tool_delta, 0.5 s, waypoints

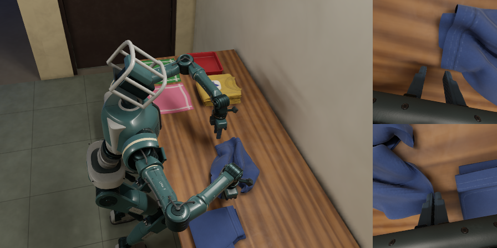R 233 1335 887, -4 99 13, 24 14 -96, 2. L 221 1309 1238, 1 100 -5, 21 -5 -98, 32. Base. Camera 1384, 3 71 70, 100 -5 0

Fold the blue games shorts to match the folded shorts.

R500500500500500500498 L506528531499501491500
